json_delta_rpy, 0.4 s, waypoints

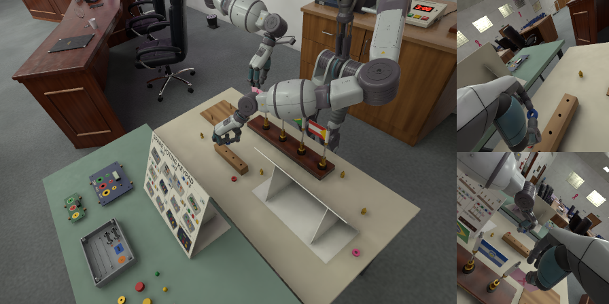R 483 -46 300, 7 -6 -100, 99 12 7, 17, tips 21 39 153, 34 76 154, 9 77 155. L 765 48 151, 2 -1 -100, -88 48 -2, 10, tips 24 -36 133, 27 -77 135, 9 -55 81. Base. Camera 1160 815 1017, -31 -61 -73, -80 58 -14

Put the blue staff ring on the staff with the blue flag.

{"right": {"position": {"x": 6.7, "y": -97.0, "z": 11.2}, "rotation": {"roll": 1.9, "pitch": 2.5, "yaw": 0.1}, "grip": 0.15, "thumb": {"thumb_x": 0.0, "thumb_y": -0.2, "thumb_z": 0.0}, "index": {"index_x": 0.0, "index_y": -0.1, "index_z": 0.0}, "middle": {"middle_x": 0.0, "middle_y": 0.2, "middle_z": 0.0}}, "left": {"position": {"x": -102.4, "y": 32.5, "z": 65.1}, "rotation": {"roll": 0.0, "pitch": 0.9, "yaw": -0.1}, "grip": 0.05, "thumb": {"thumb_x": 0.5, "thumb_y": -2.4, "thumb_z": -1.0}, "index": {"index_x": 0.5, "index_y": 2.6, "index_z": -0.9}, "middle": {"middle_x": 0.0, "middle_y": 0.0, "middle_z": -0.1}}, "base": {"forward": 0.0, "left": 0.1, "turn_left": 0.0}}
